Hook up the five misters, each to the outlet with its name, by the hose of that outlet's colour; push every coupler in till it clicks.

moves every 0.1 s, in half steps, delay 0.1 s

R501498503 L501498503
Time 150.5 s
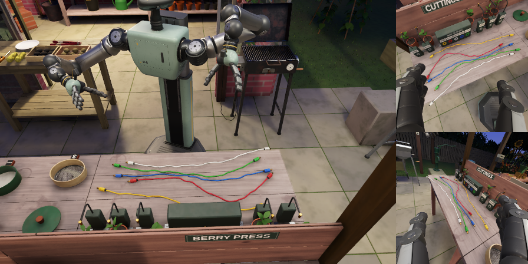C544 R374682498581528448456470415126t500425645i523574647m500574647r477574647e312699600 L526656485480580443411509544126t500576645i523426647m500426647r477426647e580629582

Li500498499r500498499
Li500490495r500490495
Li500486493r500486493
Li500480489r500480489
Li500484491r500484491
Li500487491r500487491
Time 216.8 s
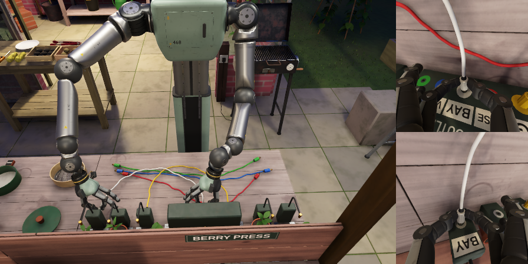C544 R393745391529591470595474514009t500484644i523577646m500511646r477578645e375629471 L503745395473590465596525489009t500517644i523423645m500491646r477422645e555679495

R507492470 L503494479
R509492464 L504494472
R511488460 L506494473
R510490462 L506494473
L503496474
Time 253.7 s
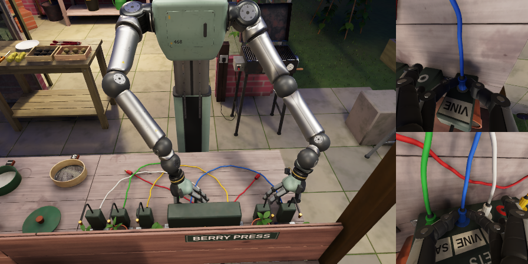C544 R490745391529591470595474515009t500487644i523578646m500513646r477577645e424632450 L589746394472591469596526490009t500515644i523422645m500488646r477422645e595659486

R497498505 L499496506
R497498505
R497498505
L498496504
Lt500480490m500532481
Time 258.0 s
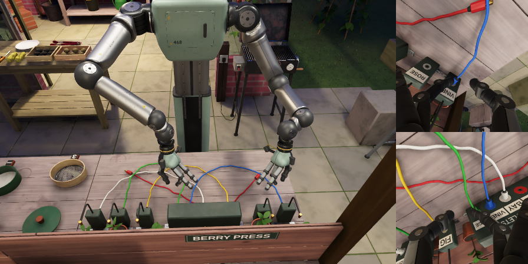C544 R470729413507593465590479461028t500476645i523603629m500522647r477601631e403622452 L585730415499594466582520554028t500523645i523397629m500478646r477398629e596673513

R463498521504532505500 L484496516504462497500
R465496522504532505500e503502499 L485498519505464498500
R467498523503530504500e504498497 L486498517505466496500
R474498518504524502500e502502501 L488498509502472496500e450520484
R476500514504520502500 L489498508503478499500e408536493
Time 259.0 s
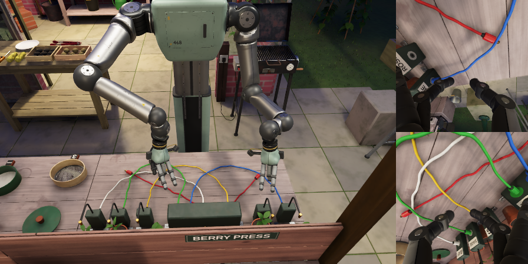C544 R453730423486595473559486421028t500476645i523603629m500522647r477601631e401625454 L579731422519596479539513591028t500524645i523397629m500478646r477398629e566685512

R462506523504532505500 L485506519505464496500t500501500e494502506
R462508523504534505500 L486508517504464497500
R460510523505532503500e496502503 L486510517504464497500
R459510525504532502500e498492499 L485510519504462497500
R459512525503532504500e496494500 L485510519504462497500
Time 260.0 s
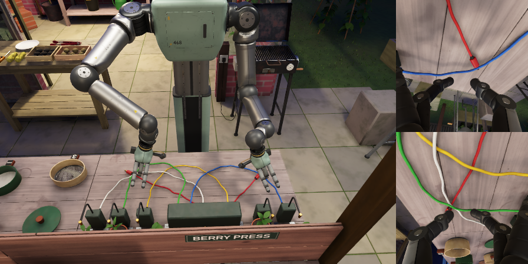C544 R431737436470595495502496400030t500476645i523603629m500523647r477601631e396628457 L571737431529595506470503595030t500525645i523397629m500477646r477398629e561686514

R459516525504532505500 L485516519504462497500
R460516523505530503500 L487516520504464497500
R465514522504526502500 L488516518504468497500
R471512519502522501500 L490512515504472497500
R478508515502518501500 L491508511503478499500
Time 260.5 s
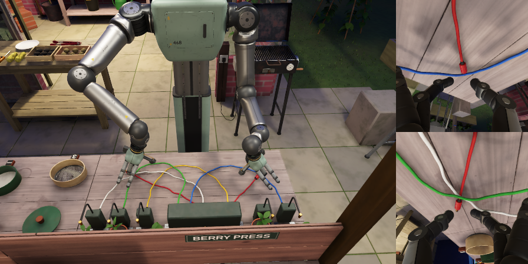C544 R420741442468594507475499403030t500476645i523603629m500523647r477601631e391631461 L567742436527594519441501581030t500525645i523397629m500477646r477398629e559686513

R484504512502512501500 L495506509502486501500
R492502507501506503500 L499504506500492500500
hold
hold
hold
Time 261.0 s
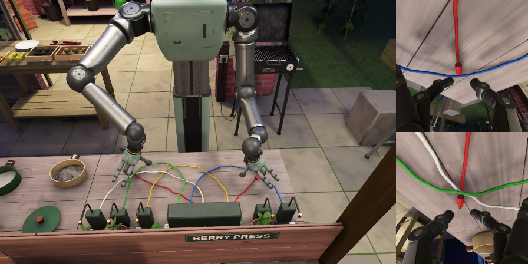C544 R417743444467594511468500405030t500476645i523603629m500523647r477601631e389632462 L566743438525594523433500574030t500525645i523397629m500477646r477398629e558686512

hold
L500498500
R504496502 L501500498
hold
hold
hold
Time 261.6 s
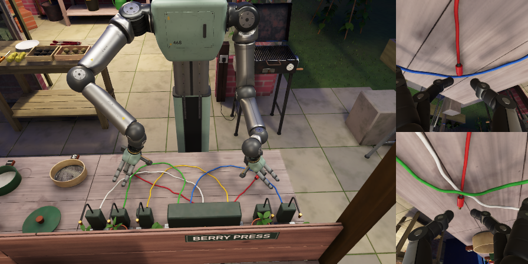C544 R417742444467594511468500405030t500476645i523603629m500523647r477601631e389632462 L566743437525594523433500575030t500525645i523397629m500477646r477398629e558686512

R489504508 L504508500500502500500
R479512513e490498506 L508520498
R482526513 L511528497500502500500
R489536508 L508530498500504500500
R498540504500498500500 L507528499
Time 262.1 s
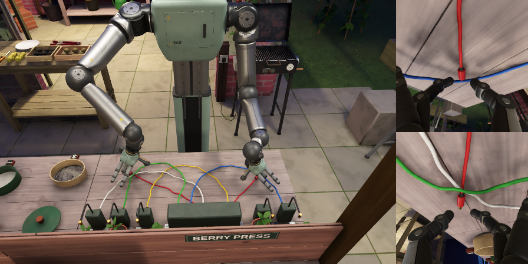C544 R414747445467594511468500405030t500476645i523603629m500523647r477601631e388632463 L568748436526594523435500576030t500525645i523397629m500477646r477398629e561685511

R504538500t500502500m500497500r500502498 L506524501t500498500m500501500
R514524496t500505500m500494500 L502520501t500495500m500504500
R519510495 L501516503
R515502494t500505500m500494500r500502498 L502508501t500495500m500504500
R505502498t500505500m500494500 Lt500495500m500504500
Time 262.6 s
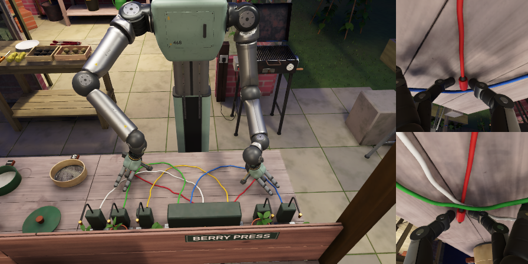C544 R416754444467594511469500405022t500479645i523603629m500518647r477601631e392638463 L569754436526594522435500576023t500521645i523397629m500480646r477398629e563685510

Rt500505500m500494500 Lt500495500m500504500
Rt500505500m500494500 Lt500495500m500504500
Rt500501500m500494500 Lt500495500m500504500
Rt500506498m500490496r500502498 Lt500495500m500504500
Rt500516493i500497503m500476488r500499500 Lt500499500m500505500
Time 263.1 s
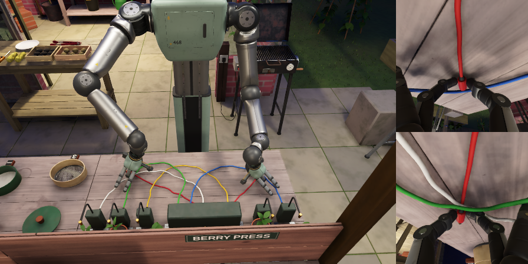C544 R416754444467594510469500405014t500482646i523603629m500514648r477600631e393638463 L569754436526594522435500576015t500517645i523397629m500485647r477398629e564684509

Rt500525488i500494505m500465478r500496503 Lt500491496i500501501m500513495r500502502
Rt500527487i500492506m500463477r500494505 Lt500482492i500504504m500525487r500504504
Ri500493505m500464477r500495504 L501502503t500474486i500507506m500534478r500506505
Rt500525487i500494505r500496502 Lt500474487i500508506m500535479r500506505
R501498503i500493504r500497502 L500498500i500507505r500506505
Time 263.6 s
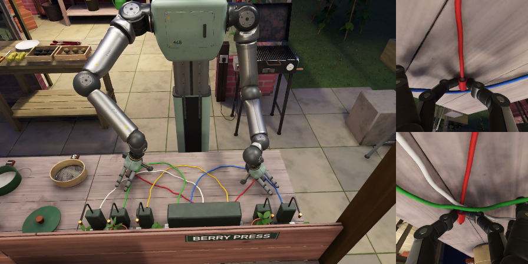C544 R416754444467594511469500405009t500485645i523594636m500512646r477592638e393638463 L569754436526594522435500576009t500515644i523402633m500488645r477402633e564685509

R498486504498496499500i500493504 L492490493497506501500i500506505m500534480r500506505
R495470509498490499500t500522489i500495503m500467480r500494504 L486478488497512501500t500478489i500507504m500531482r500507505
R489456519498482499500t500516493i500499501m500475487 L488466493497520501500t500484493i500507504m500523489r500507505
R484452530498476499500t500511496m500482492r500496503 L495458502497526501500t500487495i500507504m500518492
R479454546498472499500e453468520 L501456510495532502500t500485494i500507504m500521490r500503502
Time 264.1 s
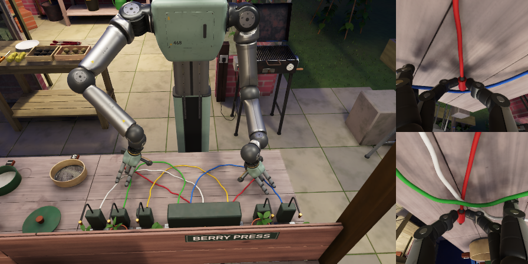C544 R415747446467594506478499402010t500485645i523585643m500512647r477586642e388634464 L567749434528594518444501583010t500515644i523413640m500488646r477412641e563685510

R475462562499468497500t500513495i500503498m500479490r500501499e449468527 L505458512495538502500t500482492i500507504m500525487r500499499
R472472571497466496500t500516493m500476488r500502498e446474536 L507466513495540502500t500483493i500507503m500523489
R474480577496466498500t500518492m500472485 L507476513496538503500t500488495i500505502m500516493r500499500
R483482573496466498500t500520490m500469482r500498501 L507484513496536503500t500487495i500504501m500518492r500503501e501504523
R493484567496466498500t500523489m500466480r500495503 L507488513495538502500t500484493m500522489r500503501e505502523
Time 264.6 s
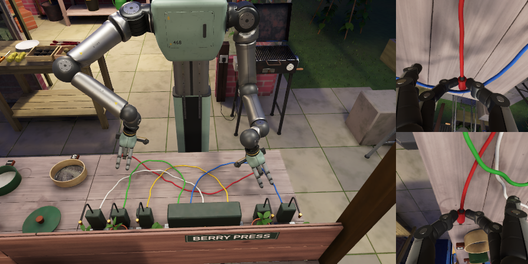C544 R408740463469595494508496400010t500485645i523586642m500512647r477587641e374627473 L568740436530595503476504597010t500515645i523422645m500487646r477412640e563687519

R508484557496466498500t500525488m500463477 L506490510495538502500t500482492m500525487r500499500e510502524
R525486546498466499500t500524488 L504490509496536503500t500480490i500499500m500529484e512502523
R548488533498466499500 L504490505496536503500t500478489m500532482e514500519
R567490523496466498500 L504492502495538502500t500475487m500534479e518500517
R586492511496466498500 L503492499495538502500e520500513
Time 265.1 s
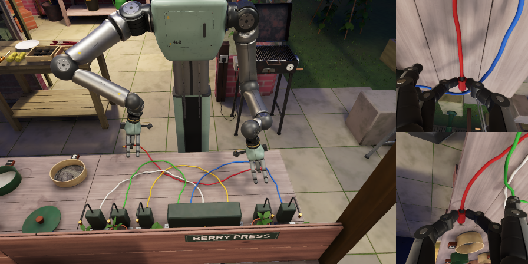C544 R415736475474595482540493408009t500485644i523586642m500512647r477582644e370628477 L569738438527596488511509599009t500515645i523422645m500488646r477413642e565687526

R596494500498466499500 L502492496496538503500m500534479
R600494496498468499500e603530433 L499492493496538503500
R600494496496468498500e609522439 L497494494495538502500
R598494492496466498500e602516451 L497494494495538502500
R596496487496466498500 L498494492495536504500
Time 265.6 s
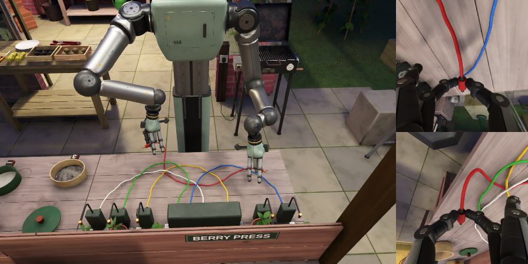C544 R441735474483595472566490426009t500485644i523586642m500512647r477581644e394636461 L568736436519595475545514588009t500514644i523422645m500487646r477413641e572686529

R594496479496466498500 L497494489495536504500
R592498471496466498500 L496496486495538502500
R588500460497466496500 L495498484495538502500
R585500453497468496500e531486485 L496498482494538503500
R577502444496468498500e523478483 L495500479494538503500
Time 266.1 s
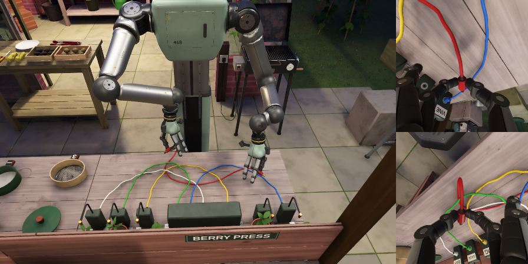C544 R466735466494594466586487450009t500485644i523586642m500512647r477581644e413639455 L567736432507594466572518567009t500514644i523422645m500487646r477413641e586681529

R573502438497468496500e514476487 L495502479495538502500
R565504431497470496500e504476489 L495504477495538502500
R560504424497470496500e506474489 L496504475495538502500
R556506419497470496500e509472489 L495506472496538503500
R552506419497470496500e511472488 L496508470496538503500
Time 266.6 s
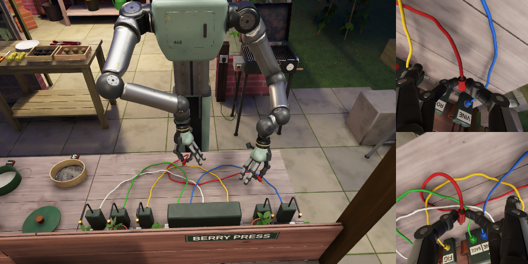C544 R485736447505593464596485477009t500485644i523586642m500512647r477581644e419633451 L566737425493592462591522536009t500514644i523422645m500487646r477413641e596676526

R550506418497472496500e517476489 L496508470494538503500
R550506418497472496500 L496508470494538503500
R549506420496472498500 L495510468495538502500
R548506421496474498500 L496512466495536502500
R540504431497478496500e534494496 L497522460496528503500
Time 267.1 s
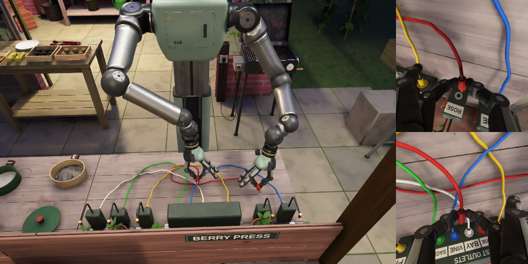C544 R500738424516592465599484503009t500485644i523586642m500512647r477581644e425628448 L564741416477590463597525501009t500514644i523422645m500487646r477413641e599672517

R534504443497480496500e531494497 L498530453497518501500
R525502459496486498500 L496522457
R514500474498492499500 L497510469500502500500
R506498489498496499500 L499500486
L496498498
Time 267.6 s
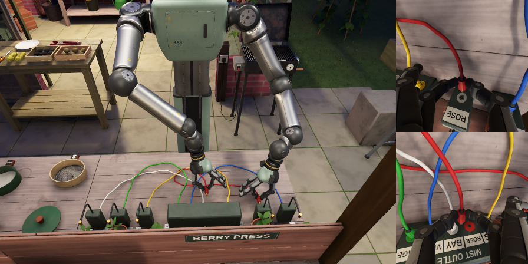C544 R508739412522592466597483516009t500485644i523586642m500512647r477581644e433626448 L564746405472589465596526489009t500514644i523422645m500487646r477413641e596670505

hold
hold
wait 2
R496500503
R495500502 L497496501
hold
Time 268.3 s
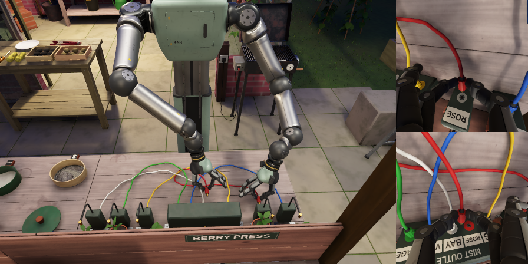C544 R508739412522591466597483517009t500485644i523586642m500512647r477581644e433627448 L564746405472589465596526489009t500514644i523422645m500487646r477413641e596670505

hold
hold
L498498492503502499500
L496496482505500498500
L496494477504500500500
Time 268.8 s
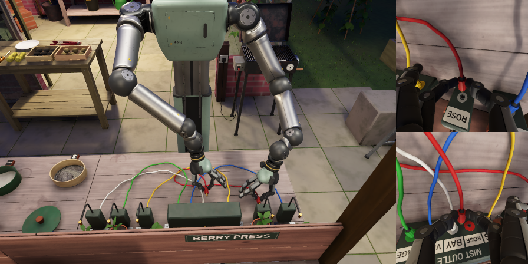C544 R508739412522591466597483517009t500485644i523586642m500512647r477581644e433627448 L564746403472590466596526489009t500514644i523422645m500487646r477413641e595670503

L495496484504500500500
L496496486
L499496490
L500496491
L499498490
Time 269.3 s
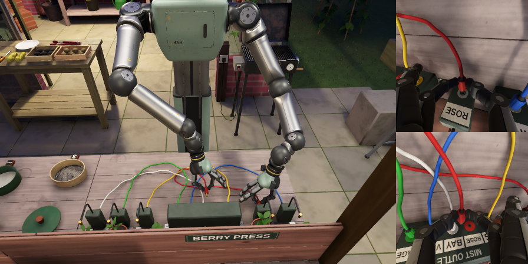C544 R507739412522591466597483517009t500485644i523586642m500512647r477581644e433627448 L564746399472591468596526490009t500514644i523422645m500487646r477413641e593668496

L499498490
L499496490
hold
hold
hold
hold
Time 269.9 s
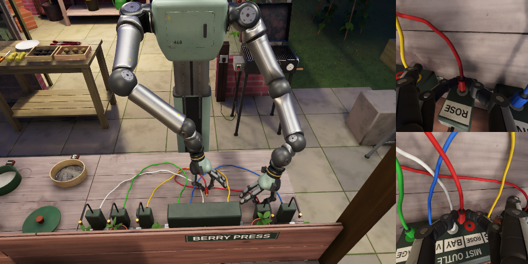C544 R507739412522591466597483517009t500485644i523586642m500512647r477581644e433627448 L564746397472591468596526490009t500514644i523422645m500487646r477413641e591667494

hold
L497498496
L498496492
L497494485
L497490476
L496490475
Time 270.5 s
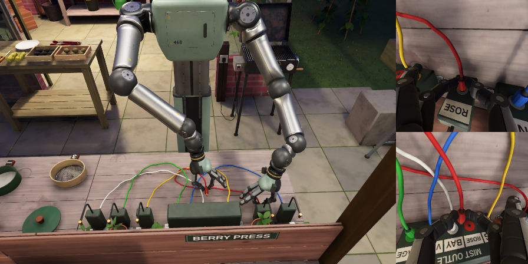C544 R508739412522591466597483517009t500485644i523586642m500512647r477581644e433627448 L564746395472591469596526490009t500514644i523422645m500487646r477413641e591666492

L496488475
L497490476
L495492479
hold
L495492484
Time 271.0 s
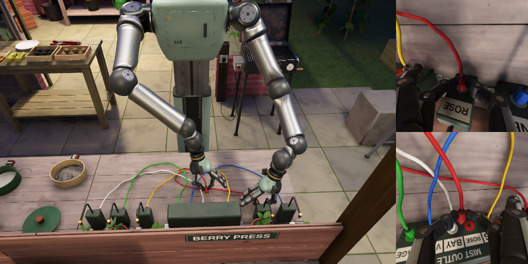C544 R508739412522591466597483517009t500485644i523586642m500512647r477581644e433627448 L564746394473591470596526490009t500514644i523422645m500487646r477413641e590665489

Rm500462476 L495492481
L495490481
hold
hold
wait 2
L496494491
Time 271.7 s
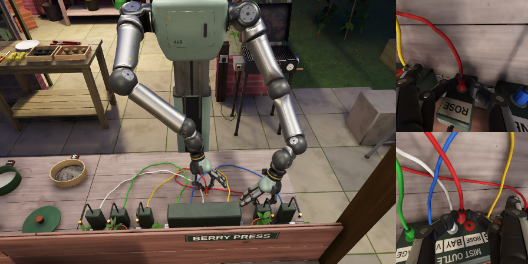C544 R508739412522591466597483517009t500485644i523586642m500512647r477581644e433627448 L564746394473591470596526490009t500514644i523422645m500487646r477413641e589665489

L498496499
L498498504
L499500506
hold
hold
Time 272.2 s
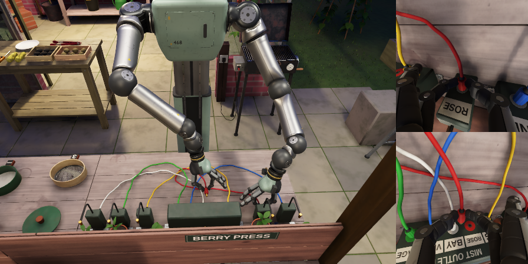C544 R507740411522591466597483516009t500485644i523586642m500512647r477581644e433627448 L564746394472591468596526490009t500514644i523422645m500487646r477413641e591666491

hold
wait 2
R503502499501500498500 Lt500482492m500527486r500499499
R508506498 Lt500494498m500510497
R512508495500500496500 Lt500501500m500500501r500499500
R512508495 L499498506m500499500r500498499
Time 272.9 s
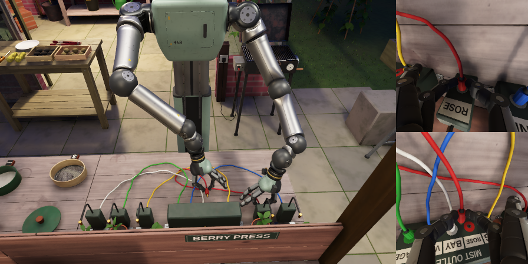C544 R508740411523591466597482517009t500485644i523586642m500512647r477581644e433627448 L564746394472591468596526490010t500514645i523422645m500487646r477415642e591666492

R512508495500500496500t500521490m500465479 L503486511
R513508493500500496500t500515494m500473486r500499500 L505468519t500501500m500500499
R514510492500502496500t500510496i500501499m500480490 L508448534t500503500m500498499
R517512489501502494500i500502499 L509436550t500507500i500492496m500494500r500495497
R519514486499500493500r500498501 L517432564t500507500i500486492m500493500r500493495
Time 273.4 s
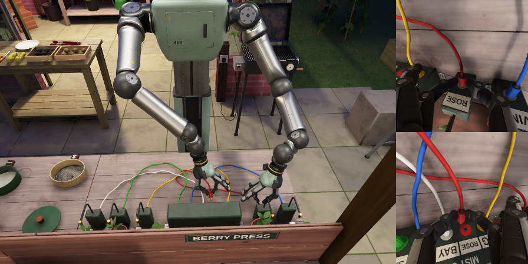C544 R512743409526591467596478516010t500485645i523586642m500512647r477580644e436631449 L565740398472591468596526490013t500516645i523422645m500485646r477412641e595666496

R518512480499500493500 L528428570i500486492r500489491
R511508481 L535434565i500487491r500491493e566466546
R504502484 L534446555t500502500i500489492e572450535
L528458541i500491494e560450524
R498498499 L517472528e541460513
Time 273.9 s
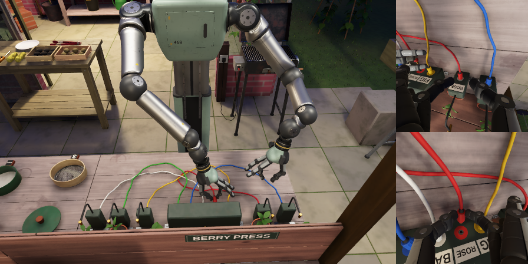C544 R517746404530590467595474516010t500484645i523587641m500512647r477579645e440634451 L573723415473591468596525490027t500523645i523405635m500478646r477405636e610660510

L507484513i500496497r500496497e521476503
hold
Lr500496497
L499498502i500499499r500496496
Lr500496496
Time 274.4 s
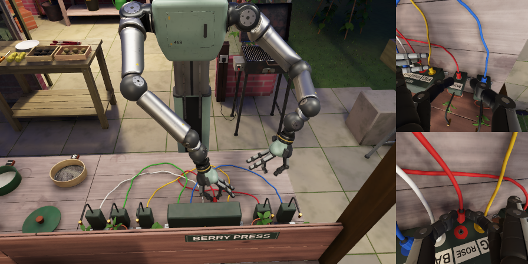C544 R516746404530590467595474516010t500484645i523587641m500512647r477578645e440634451 L575720419472591469596526490028t500524645i523398630m500478646r477401633e616655512

hold
L498496504
hold
hold
hold
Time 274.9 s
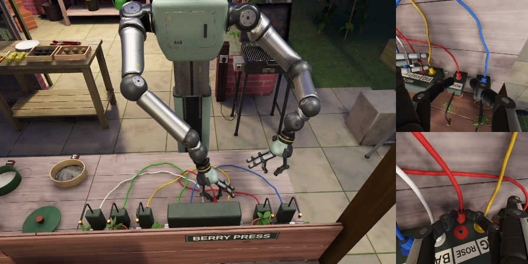C544 R517746404530590467595474516010t500484645i523587641m500512647r477578645e440634451 L576720419472591469596526490028t500524645i523397629m500478646r477398629e616655512

R500494491498504499500
R499492481
R500492479497504501500
R499492481497504501500
R499494486
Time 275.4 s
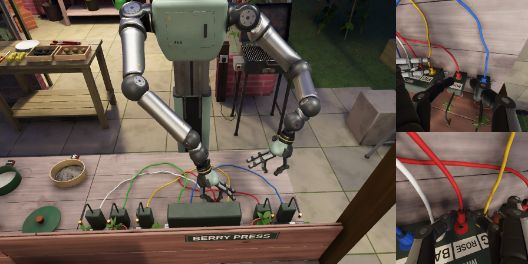C544 R517745399529589465596475513010t500484645i523587641m500512647r477578645e441634451 L576720419472591469596526490028t500524645i523397629m500478646r477398629e616655512

R500496488498502499500
R500498488
R500498488
R499498490
R498498492
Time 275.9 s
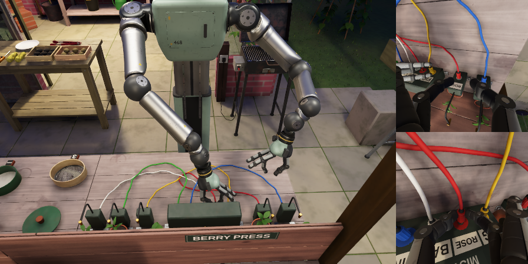C544 R517745395528589464596474512010t500484645i523587641m500512647r477578645e443635451 L576720419472591469596526490028t500524645i523397629m500478646r477398629e616655512

R498498495
Rt500513495i500502499m500479490
Rt500515494m500475487
Rt500518492m500472484
Rt500521490m500467480
R497498496498500499500t500523489m500465478
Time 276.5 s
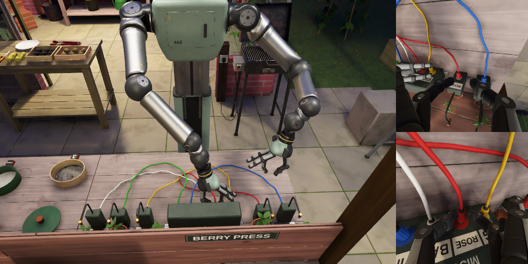C544 R517745395528589464596474512009t500484645i523588640m500512647r477578645e444635452 L576720419472591469596526490028t500524645i523397629m500478646r477398629e616655512

R498498492496500500500t500524488m500463477e509498500
R496494482e513496501
R496492470 L499498502
R493490467
R492490466
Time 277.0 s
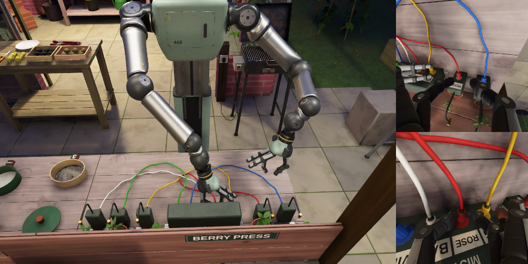C544 R517745393528589464596475513009t500485644i523589640m500512646r477578645e446635452 L576720419472591468596526490028t500524645i523397629m500478646r477398629e616655512

hold
R494492469
R494494469
R494494469
R495494468
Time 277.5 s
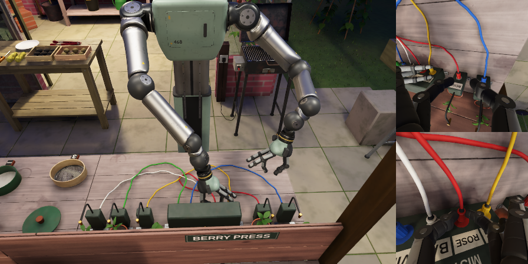C544 R517745393529589465596475513009t500486644i523589640m500512646r477578645e447635452 L576720419472591468596526490028t500524645i523397629m500478646r477398629e616655512

R493492471
hold
hold
R494494485
R496496498
R498498504
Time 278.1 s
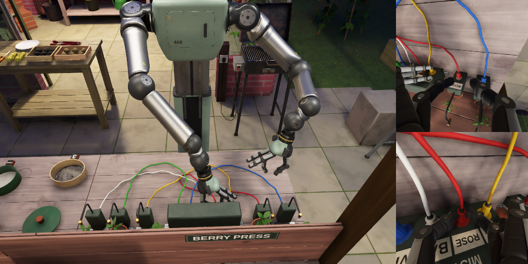C544 R517745392528589464596475513009t500486644i523589640m500512647r477578645e447635452 L576720419472591468596526490028t500524645i523397629m500478646r477398629e616655512

R499498506
R499498506
R499498506t500521490m500466480
Rt500516493i500499501m500475487r500499500
Rt500512495m500480490
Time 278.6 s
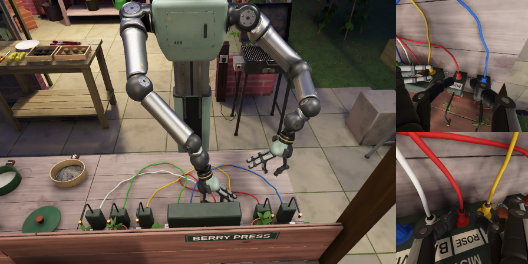C544 R517745392528588462596475513009t500485644i523589640m500512647r477578645e445635452 L576720419472591469596526490028t500524645i523397629m500478646r477398629e616655512

Rt500510496i500499500m500483493
Rt500504499m500494498r500501500
Rt500500499i500502499m500499500
Rt500500499m500500499
Rt500500499m500500499
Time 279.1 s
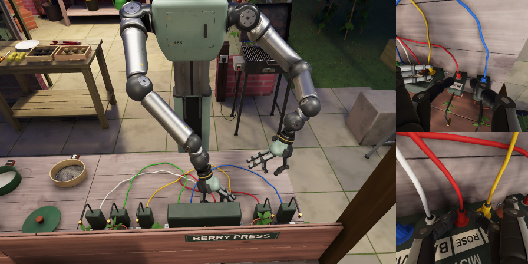C544 R517745392528588462596475513012t500484645i523584643m500513647r477578645e445635452 L576720419472591469596526490028t500524645i523397629m500478646r477398629e616655512

Rt500499500m500500499
Rt500498500m500502500
Rt500493500i500506496m500508500r500508496
Rt500491500i500509494m500509500r500516491
Ri500507495m500507500r500517490
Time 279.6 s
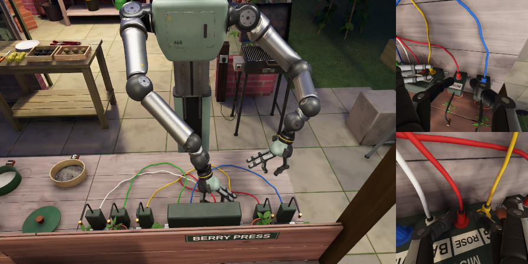C544 R517745393528588463596475513020t500480644i523589640m500518647r477582644e445635452 L576720419472591469596526490028t500524645i523397629m500478646r477398629e616655512

Rt500497501i500510492m500503500r500513491
Rt500501501r500509493
Ri500507494
Rr500505496
R498494504t500501500i500504496r500504497
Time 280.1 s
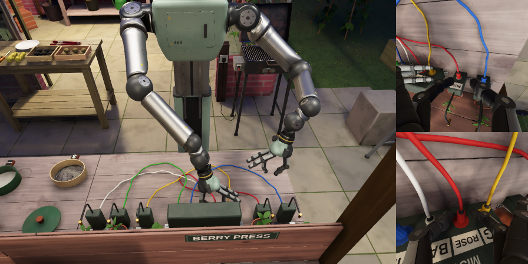C544 R517745393528588462596475513029t500476645i523599633m500522647r477599632e445635452 L576720419472591469596526490028t500524645i523397629m500478646r477398629e616655512

R493482508
R489468517
R485452535i500502498e461462483
R483440552e453452481
R473432565e441448483
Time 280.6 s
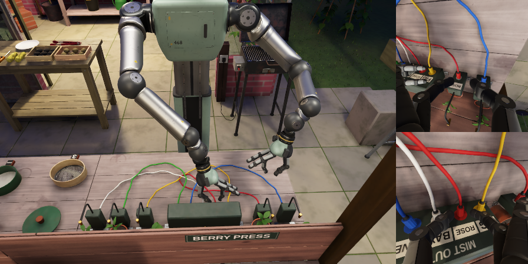C544 R515737398528588462596475513028t500476645i523598633m500522647r477602629e439630449 L576720419472591469596526490028t500524645i523397629m500478646r477398629e616655512

R463432571i500502498e433452488
R460436565e439460494
R459446553e446466498
R467460539e462472499
R478474527e475482500
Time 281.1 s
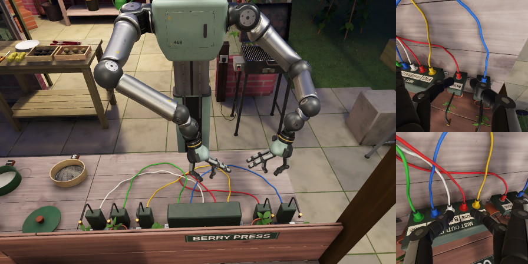C544 R506721414529588462596475513028t500476645i523596635m500522647r477602629e422618446 L576720419472591469596526490028t500524645i523397629m500478646r477398629e616655512

R491488513e491492500
R495496504
hold
hold
hold
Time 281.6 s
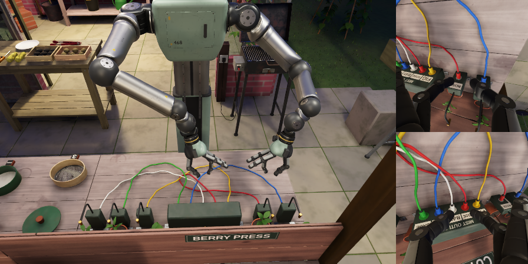C544 R504719416528588462596475513028t500476645i523595635m500522647r477602629e419615446 L576720419472591469596526490028t500524645i523397629m500478646r477398629e616655512

hold
hold
R496498503
hold
hold
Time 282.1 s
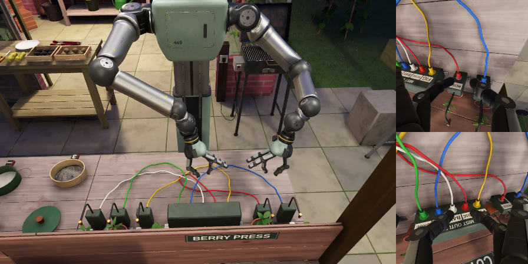C544 R504719416528588462596475513028t500476645i523595635m500522647r477602629e419615446 L576720419472591469596526490028t500524645i523397629m500478646r477398629e616655512

hold
